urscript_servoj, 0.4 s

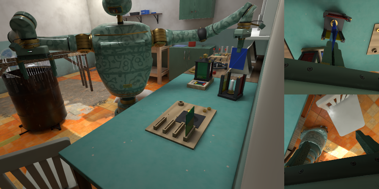R joints 119 77 -91 112 152 -134 87, 403 -395 293, 0 0 -100, 0 -100 0, 110. L joints 124 96 -87 77 150 -159 74, 297 678 296, 0 -1 -100, 45 -90 1, 2. Torso joints 304. Base. Camera 1161 -57 477, -90 14 -41, 17 98 -6
servoj([2.0753, 1.3419, -1.5808, 1.9623, 2.6514, -2.3452, 1.5213]) # right
rq_move(0) # right
servoj([2.1648, 1.6838, -1.5241, 1.3393, 2.6198, -2.7732, 1.2928]) # left
rq_move(249) # left
set_torso([0.304])
set_base([0.000, 0.000, 0.0000])

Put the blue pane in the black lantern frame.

servoj([2.2052, 1.7199, -1.6055, 1.2752, 2.4256, -2.6023, 1.1075]) # left
rq_move(254) # left
set_base([0.000, 0.000, -0.0003])
